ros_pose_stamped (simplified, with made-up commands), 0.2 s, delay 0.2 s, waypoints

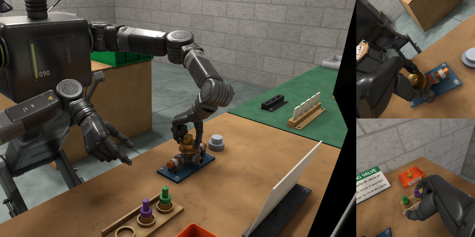R 498 -49 161, 54 54 -64, 71 -71 0, 45, tips 15 6 124, 15 88 126, 6 44 74, -10 41 66, -21 39 60. L 488 204 91, 0 0 -100, 100 2 0, 47, tips 15 -13 124, 24 -75 125, 6 -76 126, -10 -43 56, -22 -42 51. Base. Camera 1042 -486 563, -60 69 -40, 75 66 2
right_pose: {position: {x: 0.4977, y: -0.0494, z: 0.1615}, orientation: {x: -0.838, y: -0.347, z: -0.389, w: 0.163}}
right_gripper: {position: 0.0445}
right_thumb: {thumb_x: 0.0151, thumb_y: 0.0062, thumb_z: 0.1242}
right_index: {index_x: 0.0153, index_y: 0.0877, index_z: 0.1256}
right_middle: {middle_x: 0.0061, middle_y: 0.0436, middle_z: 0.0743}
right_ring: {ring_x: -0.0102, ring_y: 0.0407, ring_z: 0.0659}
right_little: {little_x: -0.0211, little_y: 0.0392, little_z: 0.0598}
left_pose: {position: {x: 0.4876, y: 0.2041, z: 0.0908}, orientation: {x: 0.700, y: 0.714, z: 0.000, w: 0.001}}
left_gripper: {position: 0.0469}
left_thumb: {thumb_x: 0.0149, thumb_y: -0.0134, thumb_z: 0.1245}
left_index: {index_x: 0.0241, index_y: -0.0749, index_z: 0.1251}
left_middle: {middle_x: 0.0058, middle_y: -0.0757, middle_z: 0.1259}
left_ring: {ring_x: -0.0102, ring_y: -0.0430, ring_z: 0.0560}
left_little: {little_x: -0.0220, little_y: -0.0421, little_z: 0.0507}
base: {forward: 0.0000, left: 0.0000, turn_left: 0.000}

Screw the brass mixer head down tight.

right_pose: {position: {x: 0.4981, y: -0.0492, z: 0.1612}, orientation: {x: -0.838, y: -0.347, z: -0.388, w: 0.163}}
right_gripper: {position: 0.0446}
right_thumb: {thumb_x: 0.0151, thumb_y: 0.0063, thumb_z: 0.1242}
right_index: {index_x: 0.0156, index_y: 0.0872, index_z: 0.1248}
right_middle: {middle_x: 0.0067, middle_y: 0.0435, middle_z: 0.0739}
right_ring: {ring_x: -0.0103, ring_y: 0.0407, ring_z: 0.0659}
right_little: {little_x: -0.0210, little_y: 0.0397, little_z: 0.0584}
left_pose: {position: {x: 0.4898, y: 0.2032, z: 0.0891}, orientation: {x: 0.508, y: 0.861, z: 0.003, w: 0.002}}
left_gripper: {position: 0.0633}
left_thumb: {thumb_x: 0.0153, thumb_y: -0.0071, thumb_z: 0.1245}
left_index: {index_x: 0.0235, index_y: -0.0870, index_z: 0.1253}
left_middle: {middle_x: 0.0059, middle_y: -0.0873, middle_z: 0.1252}
left_ring: {ring_x: -0.0102, ring_y: -0.0400, ring_z: 0.0590}
left_little: {little_x: -0.0220, little_y: -0.0401, little_z: 0.0547}
base: {forward: -0.0002, left: -0.0009, turn_left: 0.000}
